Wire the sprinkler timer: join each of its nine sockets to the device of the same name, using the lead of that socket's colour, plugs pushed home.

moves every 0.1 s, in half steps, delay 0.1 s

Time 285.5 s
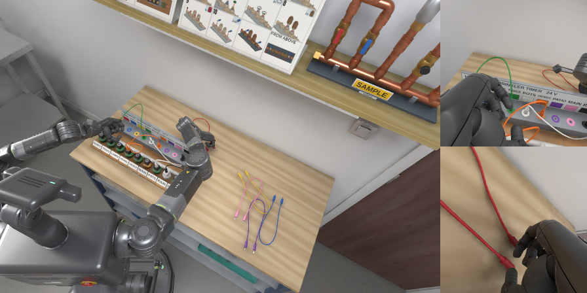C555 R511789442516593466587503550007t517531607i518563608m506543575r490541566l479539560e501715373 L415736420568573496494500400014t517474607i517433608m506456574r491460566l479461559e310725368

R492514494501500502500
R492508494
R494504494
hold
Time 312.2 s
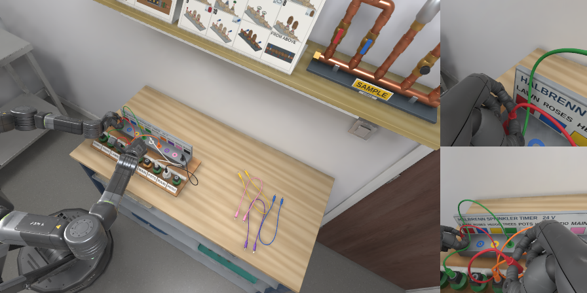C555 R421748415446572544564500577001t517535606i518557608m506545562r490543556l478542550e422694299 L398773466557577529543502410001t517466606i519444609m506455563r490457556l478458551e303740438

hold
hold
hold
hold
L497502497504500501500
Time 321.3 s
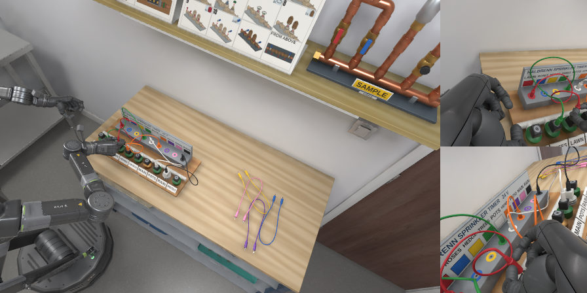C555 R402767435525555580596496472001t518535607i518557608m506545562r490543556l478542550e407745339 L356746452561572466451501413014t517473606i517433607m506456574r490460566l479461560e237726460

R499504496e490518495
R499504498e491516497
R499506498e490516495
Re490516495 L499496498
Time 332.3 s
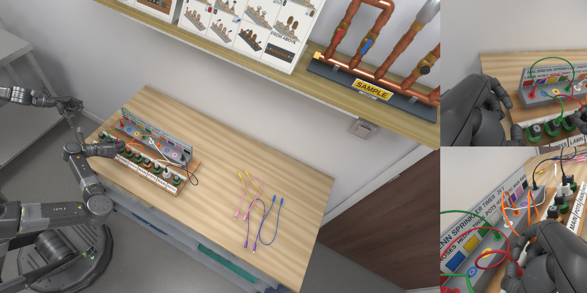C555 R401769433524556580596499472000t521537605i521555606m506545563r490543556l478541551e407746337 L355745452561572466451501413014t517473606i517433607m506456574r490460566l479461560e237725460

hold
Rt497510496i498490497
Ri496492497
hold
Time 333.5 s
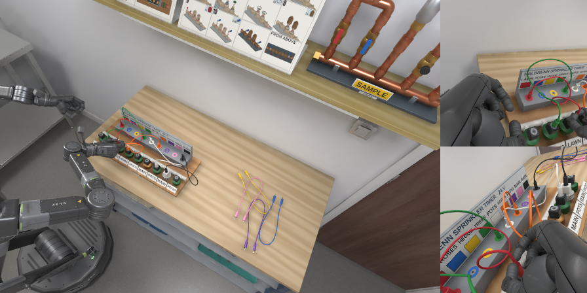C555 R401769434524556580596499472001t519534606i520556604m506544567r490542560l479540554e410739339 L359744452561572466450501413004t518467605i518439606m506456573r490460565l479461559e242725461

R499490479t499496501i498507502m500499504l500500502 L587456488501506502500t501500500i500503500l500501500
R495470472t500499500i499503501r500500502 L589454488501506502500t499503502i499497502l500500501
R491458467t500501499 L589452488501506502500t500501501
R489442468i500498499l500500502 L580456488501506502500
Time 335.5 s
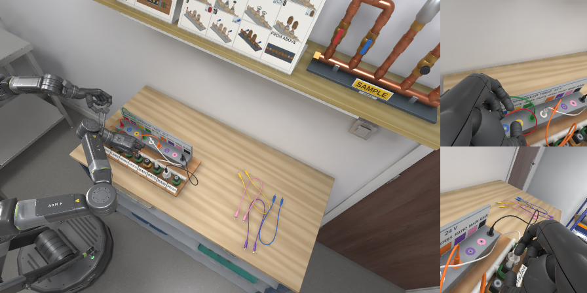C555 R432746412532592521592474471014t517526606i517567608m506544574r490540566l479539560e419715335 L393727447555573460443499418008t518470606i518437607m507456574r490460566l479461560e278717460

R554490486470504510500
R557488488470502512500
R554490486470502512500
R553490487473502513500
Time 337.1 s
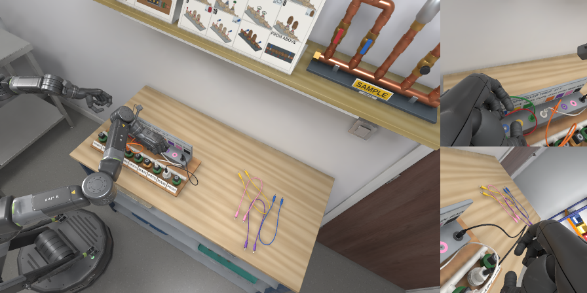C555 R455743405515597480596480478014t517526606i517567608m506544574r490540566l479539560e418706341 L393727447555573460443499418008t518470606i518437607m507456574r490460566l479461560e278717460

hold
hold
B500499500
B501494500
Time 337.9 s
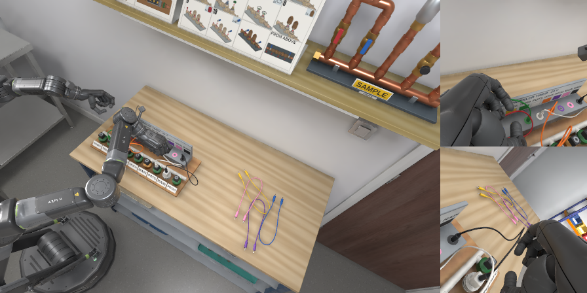C555 R460743402516597480595480478014t517526606i517567608m506544574r490540566l479539560e422706338 L398727445556573460443499418008t518470606i518437607m507456574r490460566l479461560e283717457

B508456500
B509451500
B509447500
B510443500
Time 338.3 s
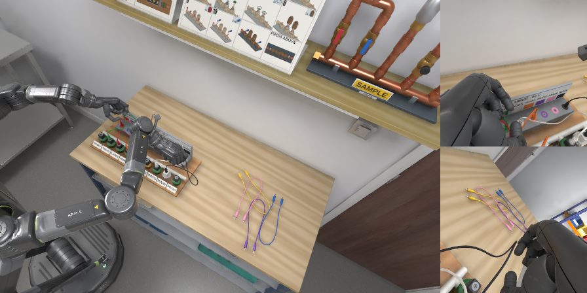C555 R478743392515597480595480478014t517526606i517567608m506544574r490540566l479539560e439706329 L417727435555573460443499418008t518470606i518437607m507456574r490460566l479461560e299717448

B510439500
B511436500
B511435500
B511437500
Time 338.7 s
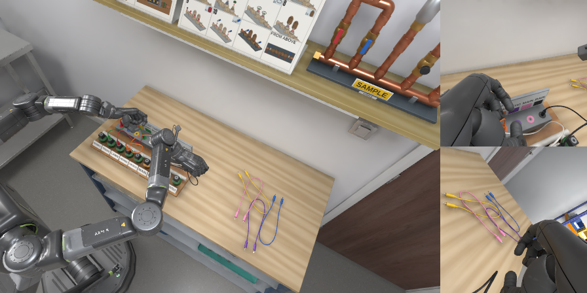C555 R502743378515597480595480478014t517526606i517567608m506544574r490540566l479539560e462706316 L440727421555573460443499418008t518470606i518437607m507456574r490460566l479461560e322717435

B511438500
B511439500
B510443500
B509447500
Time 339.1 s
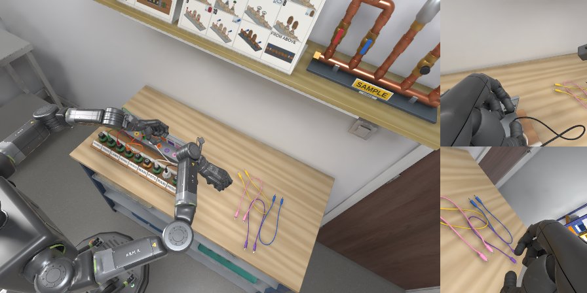C555 R526743365515597480596480478014t517526606i517567608m506544574r490540566l479539560e486706303 L464727407555573461443499418008t518470606i518437607m507456574r490460566l479461560e346717422

B508453500
B507458500
B506465500
B505471500
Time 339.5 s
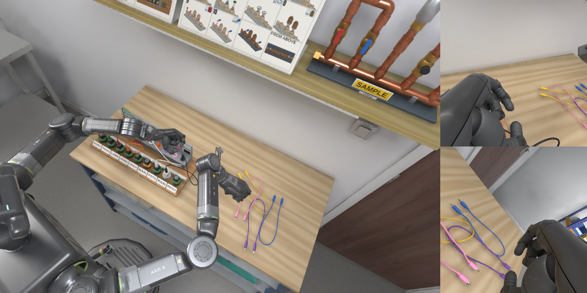C555 R543743355515597480596481478014t517526606i517567608m506544574r490540566l479539560e504706292 L482727397555573461443499418008t518470606i518437607m507456574r490460566l479461560e364717411

B504479500
B502487500
hold
hold
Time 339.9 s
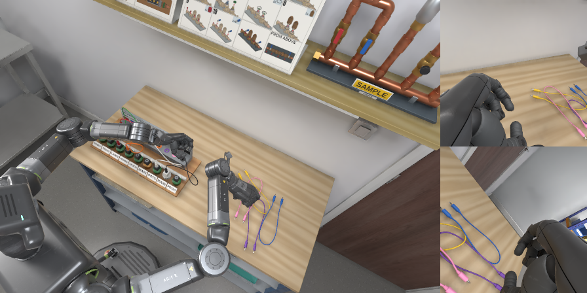C555 R551744351515597480596481478014t517526606i517567608m506544574r490540566l479539560e513706287 L489727393555573461443499418008t518470606i518437607m507456574r490460566l479461560e372717406

hold
hold
hold
hold
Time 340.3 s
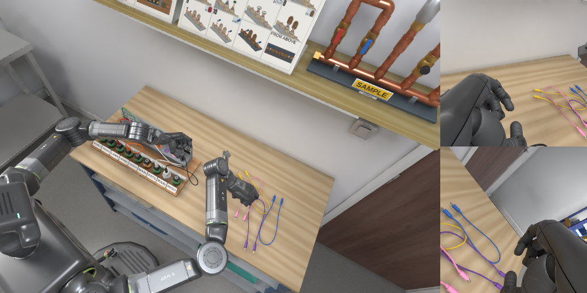C555 R549743351515597480595480478014t517526606i517567608m506544574r490540566l479539560e513706287 L488727394555573460443499418008t518470606i518437607m507456574r490460566l479461560e373717406

hold
hold
hold
R496508499498500501500t500503500i500497500
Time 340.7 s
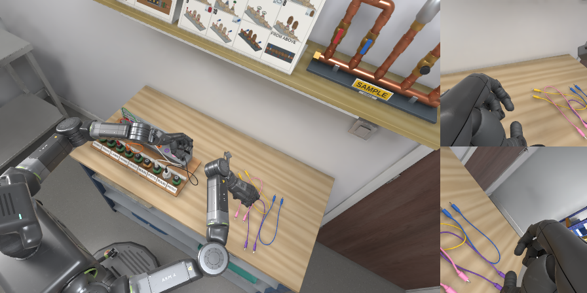C555 R550743351515597480596480478014t517526606i517567608m506544574r490540566l479539560e513706287 L488727394555573460443499418008t518470606i518437607m507456574r490460566l479461560e373717406

R497522499497500503500t500503499i500497499r500500499
R498542501492500507500t501513495i502488494m500500498r500500497l500500498
R498556501490500508500t500502500i500498500m500500501r500499500l500499500
R494576502487500511500t501507498i501492498m500500499r500500499l500500499
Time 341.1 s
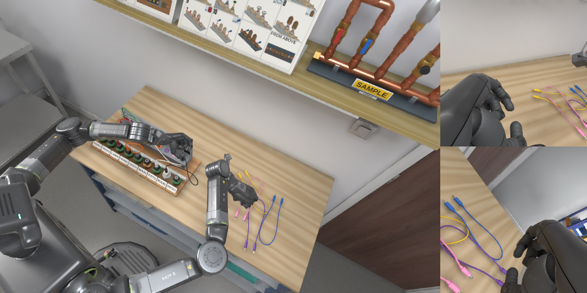C555 R550750351512596476596483478003t517534604i519560604m507544573r490540565l479539559e512708288 L488727394555573461443499418008t518470606i518437607m507456574r490460566l479461560e373717406

R496586501487500513500t500495503i499504504m500500501r500500501l500500501
R496588501488500515500t500497502i499503502
R496588501487500513500i499505502r500500501e478534535
R496582501489498512500e478530528
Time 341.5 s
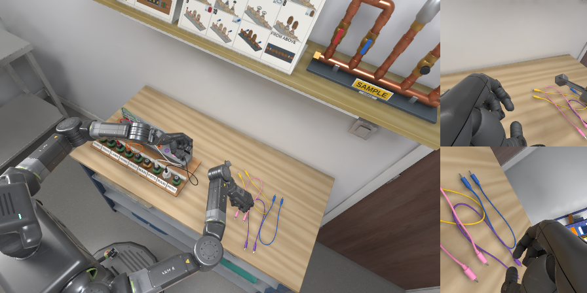C555 R549768351503594467597490480006t518532606i518562608m507543574r490540566l479539559e509716293 L488727394555573461443499418008t518470606i518437607m507456574r490460566l479461560e373717406

R496572501492498509500e479530526
R497558499e483528518
R497544499498500501500
R497528499
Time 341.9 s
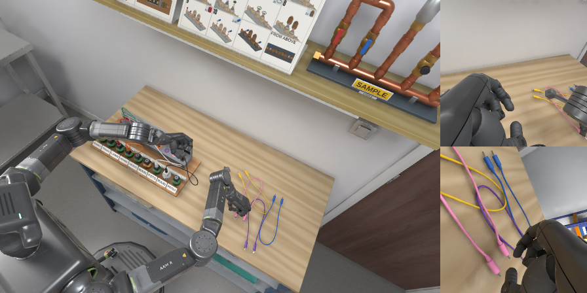C555 R549782351498593462598494481007t517531607i518563608m507543574r490540566l479539559e505722298 L488727394555573460443499418008t518470606i518437607m507456574r490460566l479461560e373717406

R497516499500500500500
hold
hold
hold
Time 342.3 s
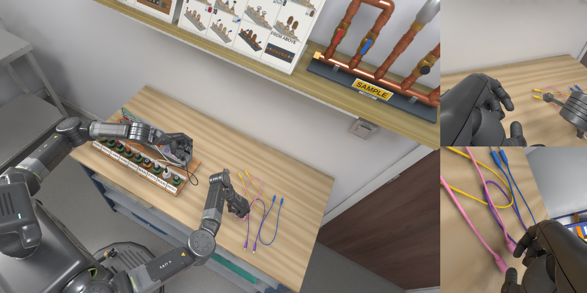C555 R549786351498593462598495481007t517531607i518563608m507543574r490540566l479539559e504724299 L488727394555573460443499418008t518470606i518437607m507456574r490460566l479461560e373717406

hold
hold
hold
R499496498
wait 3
R497504499t500499500i500501500
R497510499
R497516499
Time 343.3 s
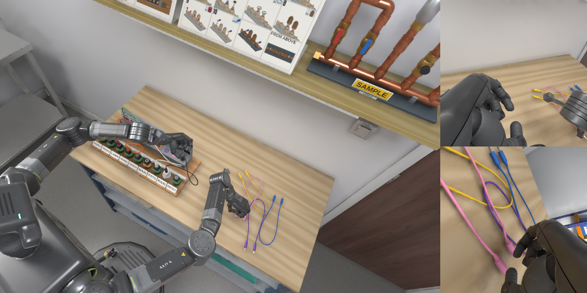C555 R549786351498593462598495481007t517531607i518563608m507543574r490540566l479539559e504724299 L488727394555573460443499418008t518470606i518437607m507456574r490460566l479461560e373717406

R496518499
R492518501
R489514499
R489510499
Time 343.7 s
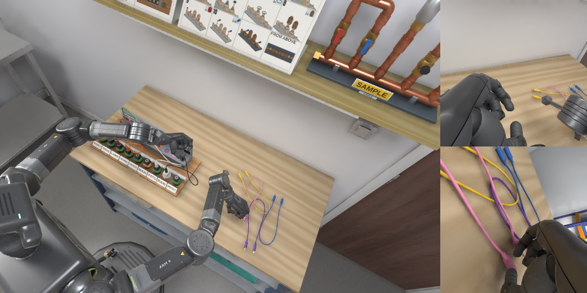C555 R548790351498593462598495481009t517530607i518564608m507543574r490540566l479539559e502726300 L488727394555573460443499418008t518470606i518437607m507456574r490460566l479461560e373717406

R492504501
R494500500
R497498499
hold
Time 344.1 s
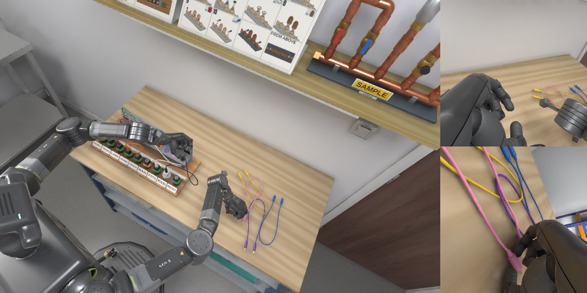C555 R547792352498593462598495481009t517530607i518564608m507543574r490540566l479539559e502728300 L488727394555573460443499418008t518470606i518437607m507456574r490460566l479461560e373717406

hold
R497498499t500499500
hold
hold
R497498499
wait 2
R502498499501500502500t500505500i500495500
R504498501
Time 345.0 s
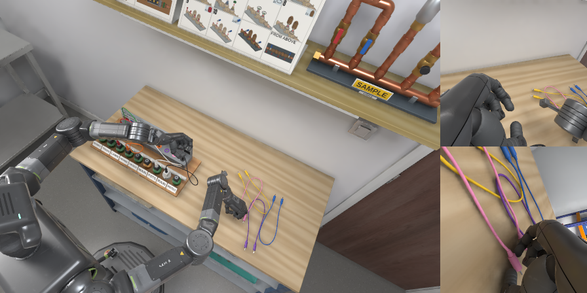C555 R547792352498593462598495481009t517530606i518564608m507543574r490540566l479539559e502728300 L488727394555573460443499418008t518470606i518437607m507456574r490460566l479461560e373717406

Ri501495500
Ri501495500
Ri500495500
Rt501501498i501496498r500500499
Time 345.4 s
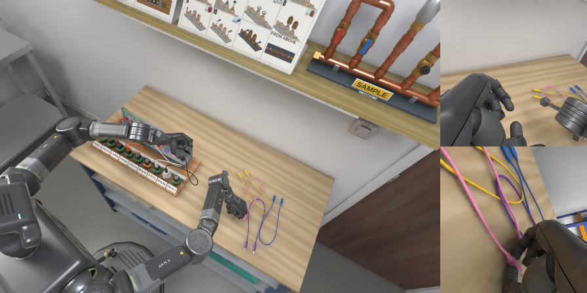C555 R548792352497593462598495481002t517534607i519558608m507543574r490540566l479539559e502727301 L488727394555573460443499418008t518470606i518437607m507456574r490460566l479461560e373717406

Rt501506495i501494495m500500497r500500497l500500497
Rt502511493i502491493l501500497
Rt501506497i501495497m500500497r500500497 Lt500502500i500497500
R497492499t500502499i500498499m500500497r500500497l501501498 Lt500503500
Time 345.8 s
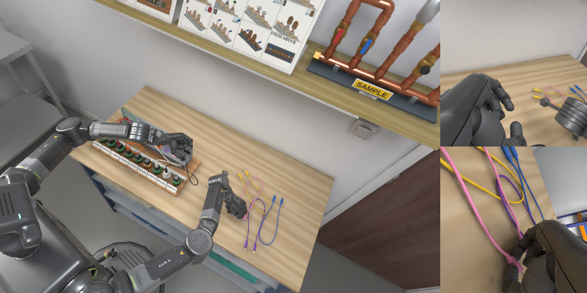C555 R548792352497593462598496481000t518535605i519557606m507544571r490540563l479539557e502728301 L488727394555573460443499418008t518470606i518437607m507456574r490460566l479461560e373717406

R499486498m500500497l501500498 Li500497500
R499476498m500500497r500500497l500500498
R497466499t500504499i501495499m500500497r500500497l500500498
R497454499499500498500
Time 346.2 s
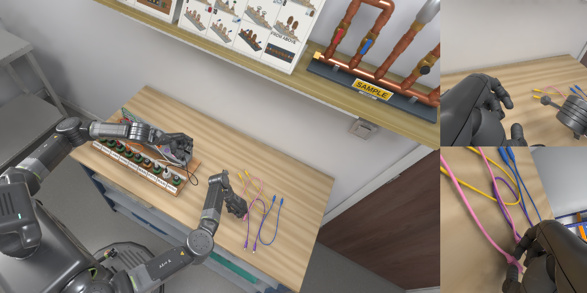C555 R548789352497593462598495481001t518535605i519557607m507544568r490540560l479540554e502727300 L488727394555573460443499418012t518472606i518433608m507456574r490460566l479461560e373717406

R497444499m500500497r500501498l500501498
R499436503499496496500t501506498i501494498m500500497l500501498
R500430506498492494500e512464498
R503428509496488489500t501506497m500501498r499501499l500501499e510460499
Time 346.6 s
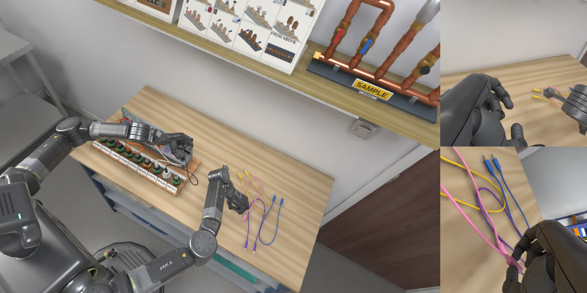C555 R548778352500592462598493483001t517534606i519556608m507544564r491541558l479541552e505722299 L488727394555573460443499418013t518472606i518433608m507456574r490460566l479461560e373717406

R505426515497484484500
R509424520498478480500
R509426522497476478500r500501499
R510424524498474475500
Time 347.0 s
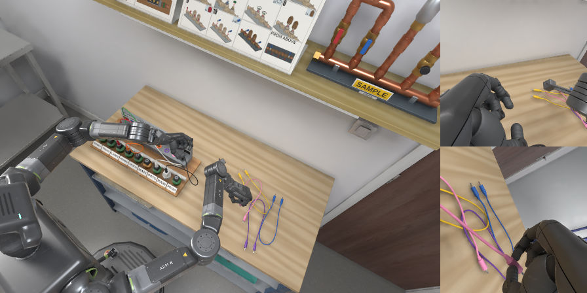C555 R550763356516591461598481496001t517534606i519556608m507545563r490541557l478542551e507714298 L488727394555573460443499418013t518472606i518433608m507456574r490460566l479461560e373717406

R509426522500472475500
R509426522503472476500
R510426524504472475500e511466482
R510426524506472475500e511464482
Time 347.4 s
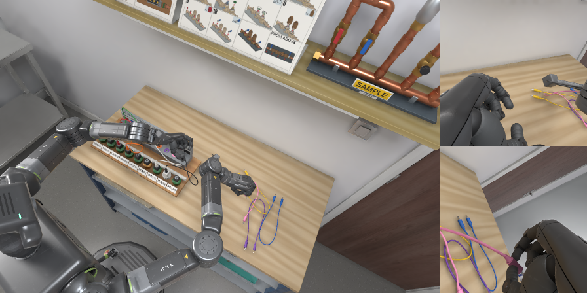C555 R554748361538586466592465514001t517534606i519556608m507545563r490542556l478542551e509708295 L488727394555573460443499418013t518472606i518433608m507456574r490460566l479461560e373717406

R510426524507472477500
R511428526510472478500
R509426528510470478500
R508426529511470477500
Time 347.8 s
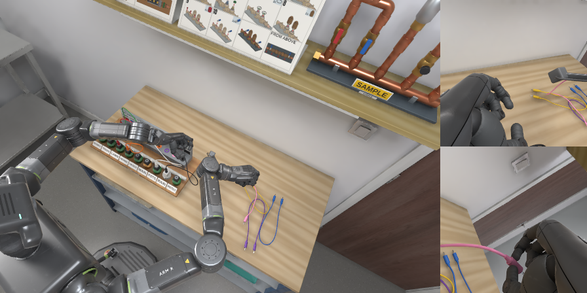C555 R557732368558579481580448530001t517534606i519556608m507545563r490542556l478542551e511702290 L488727394555573460443499418013t518472606i518433608m507456574r490460566l479461560e373717406

R506428532512472479500
R507428534515472480500e505476484
R507430535515472480500
R507430535517470482500t501507497i501494497r500501499
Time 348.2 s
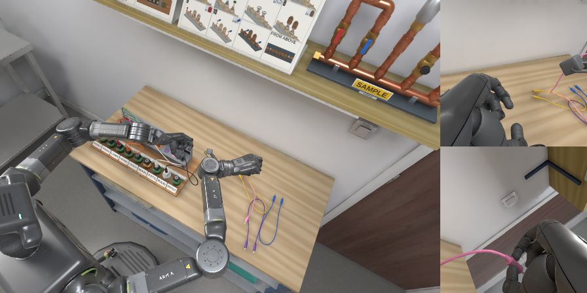C555 R560718375571570500565435539001t517535606i519556608m507545563r490542556l478542551e513697286 L488727394555573460443499418013t518472606i518433608m507456574r490460566l479461560e373717406

R505432534518470484500
R504428532518470484500t502508496i501493496
R502430531518470484500t502507497e504490482
R500432525518472486500i501494497e504488480
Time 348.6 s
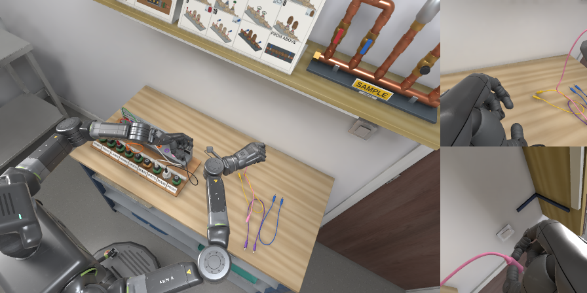C555 R561703384576560524547423543001t517535606i519556608m507545563r490543556l478542551e514695282 L488727394555573460443499418013t518472606i518433608m507456574r490460566l479461560e373717406

R498434520518474490500t501508496i501493496e504490480
R495436516516474491500t501506497i501495497e504494480
R493436511516476491500e504494480
R490440509516476492500
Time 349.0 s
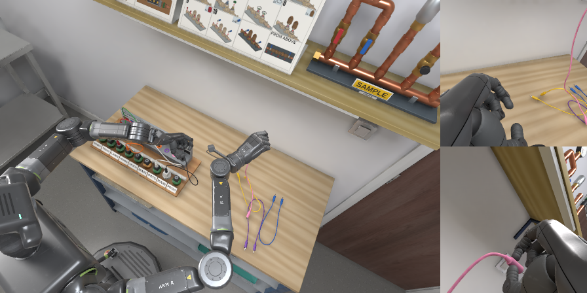C555 R561690389574550545532415541001t517535606i519556608m507545563r490543556l478542551e515692278 L488727394555573460443499418013t518472606i518433608m507456574r490460566l479461560e373717406

R490438509516476492500
R490440508516478492500
R487440504515478495500
R481442500513480496500t502507497i501493497
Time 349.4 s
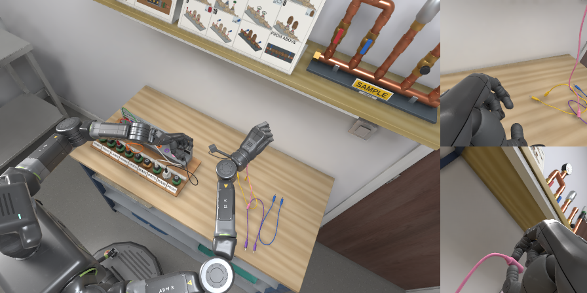C555 R559677391568540561522409535001t517535606i519556608m507545563r490543556l478542551e516692275 L488727394555573460443499418013t518472606i518433608m507456574r490460566l479461560e373717406

R477442495513482496500t502508496i501492496e501494485
R472444490511484496500t502510495i502491495e501492485
R466446486509486497500t502511495i502490494e501488485
R463446485510486499500t502512494i502489493e501488483
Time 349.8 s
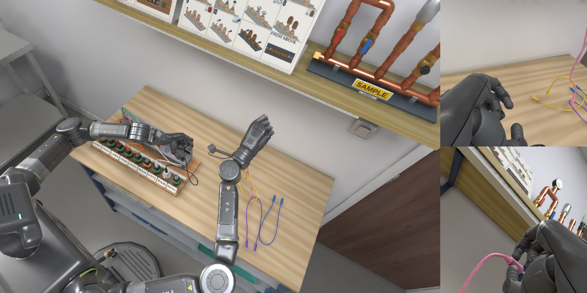C555 R555666391560533573515406530001t517535606i519556608m507545563r490543556l478542551e516691272 L488727394555573460443499418013t518472606i518433608m507456574r490460566l479461560e373717406

R467446482510486499500
R465440478509486497500t502509496i501492495l500500499
R463432472508488497500t502505498i500495497 L500498500
R461422464508488499500 L509506501
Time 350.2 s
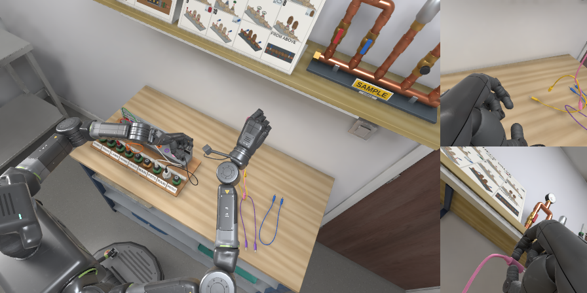C555 R548654387553527580511404525000t517535606i518556608m507545563r490543556l478542551e516689267 L488727394555573460443499418013t518472606i518433608m507456574r490460566l479461560e373717406

R462418460508488499500t502506498i501494497e496470468 L520518502
R460414456510486499500t502508497i502493496e493464466 L540532501
R460412454510486499500t501507497i501494496 L561538499502498499500
R463420458508488499500t502506497i501495497 L573534484
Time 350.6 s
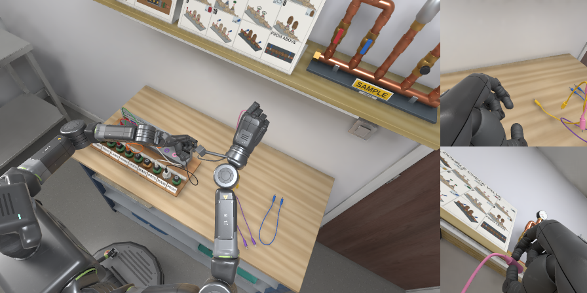C555 R540637379546521586508402520001t518535606i519556608m507545563r490543556l478542550e515682261 L495732394555573460443499418013t518472606i518433608m507456574r490460566l479461560e377719405

R469430464506490500500 L572520470
R477448474504492501500 L557508469
R482464483504494499500 L538500475
R487480492 L517496488
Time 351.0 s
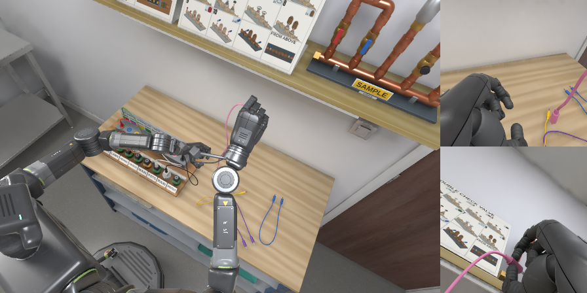C555 R535625372540518590507402516001t518535606i519556608m507545563r490543556l478542550e513676256 L509736389555574461443500418013t518472606i518433608m507456574r490460566l479461560e390721398

hold
L497498499499500498500
hold
hold
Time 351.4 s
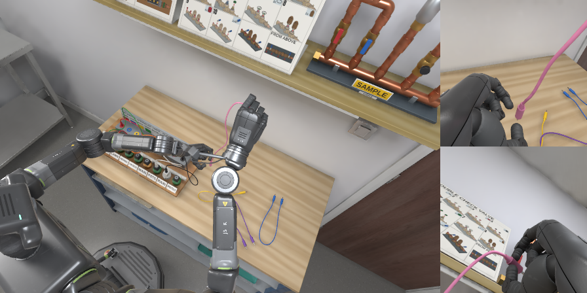C555 R534623372539517590506401516001t518535606i519556608m507545563r490543556l478542550e513676255 L510736388556573461443500418013t518472606i518433608m507456574r490460566l479461560e392720397

hold
hold
hold
hold
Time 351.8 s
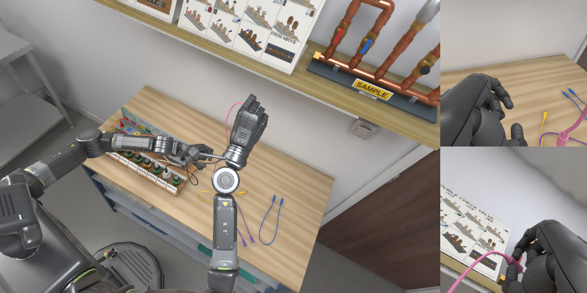C555 R534623372539517590506401515001t518535606i519556608m507545563r490543556l478542550e513676255 L510736388556573461443500418013t518472606i518433608m507456574r490460566l479461560e392721397

hold
hold
hold
hold
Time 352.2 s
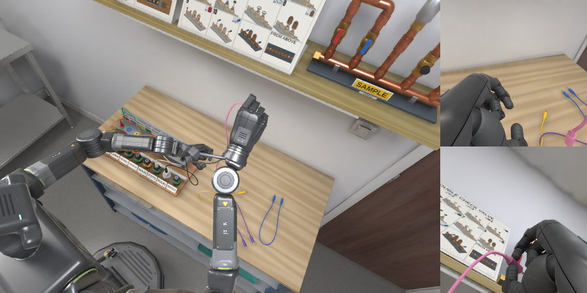C555 R534623372539517590506401516001t518535606i519556608m507545563r490543556l478542550e513676255 L510736388556573461443500418013t518472606i518433608m507456574r490460566l479461560e392721397

hold
hold
hold
hold
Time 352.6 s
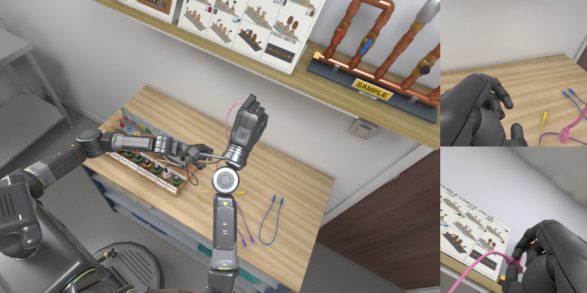C555 R534623372539517590506401516001t518535606i519556608m507545563r490543556l478542550e513676255 L510736388556573461443500418013t518472606i518433608m507456574r490460566l479461560e392721397

hold
hold
hold
hold
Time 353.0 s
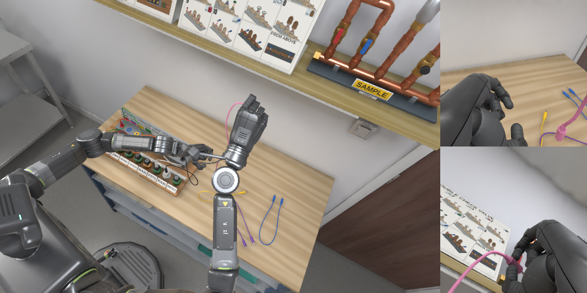C555 R534623372539517590506401516001t518535606i519556608m507545563r490543556l478542550e513676255 L510736388556573461443500418013t518472606i518433608m507456574r490460566l479461560e392721397

Rt501505498i501494497
hold
hold
hold
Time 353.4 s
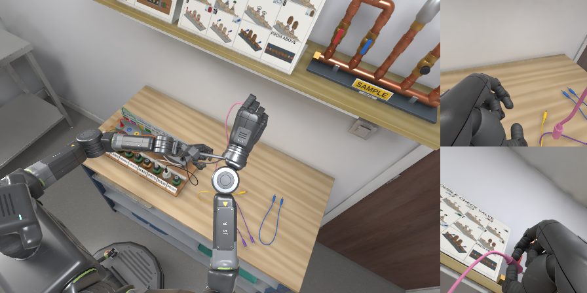C555 R534623372539517590506401516001t518535606i519556608m507545563r490543556l478542550e513676255 L510736388556573461443500418013t518472606i518433608m507456574r490460566l479461560e392721397

hold
hold
hold
hold
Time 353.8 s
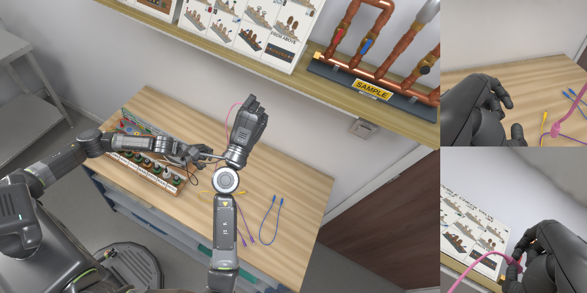C555 R534623372539517590506401516001t518534606i519556608m507545563r490543556l478542550e513676255 L510736388556573461443500418013t518472606i518433608m507456574r490460566l479461560e392721397

hold
L500498487495500497500
L502500474491500497500e505502496
L505502463488500496500
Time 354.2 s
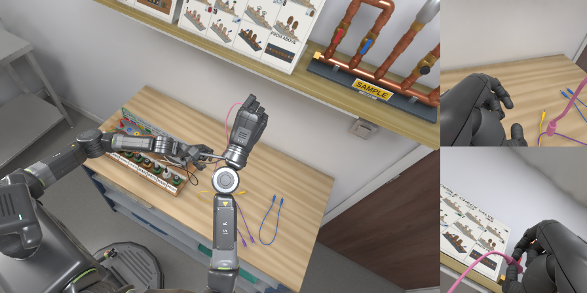C555 R534623372539517590506401516001t518534606i519556608m507545563r490543556l478542550e513676255 L511736386557572459443498418013t518472606i518433608m507456574r490460566l479461560e393721397

L505500463488500496500
L505502465486500496500
L505500469488500496500
L501500479492500496500
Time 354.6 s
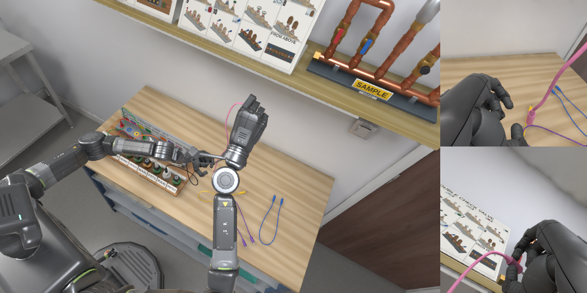C555 R534623372539517590506401515001t518534606i519556608m507545563r490543556l478542550e513676255 L512737378559566453443492418013t518472606i518433608m507456574r490460566l479461560e394723395

hold
hold
hold
hold
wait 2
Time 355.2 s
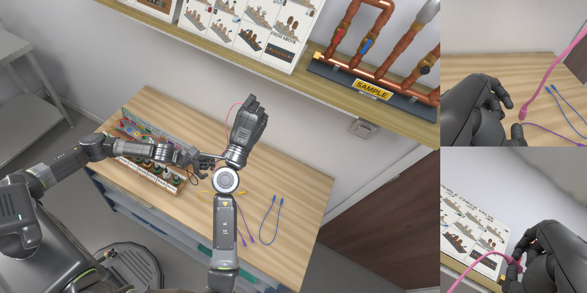C555 R534623372539517590506401516001t518534606i519556608m507545563r490543556l478542550e513676255 L513737377559565452443491418013t518472606i518433608m507456574r490460566l479461560e394724394

hold
L503502503503500501500
L511504503505500503500
L516502497505500503500
L516498491
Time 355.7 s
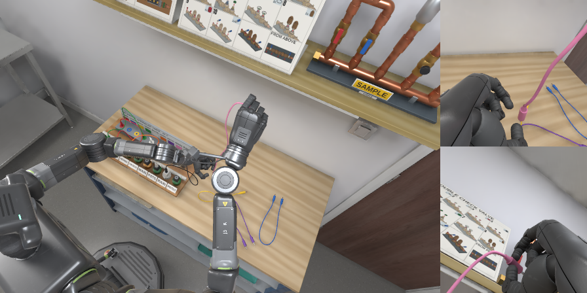C555 R534623372539517590506401516001t518534606i519556608m507545563r490543556l478542550e513676255 L514738377559566453443492418013t518472606i518433608m507456574r490460566l479461560e396724394

L513496489
L510494491
L504494494
hold
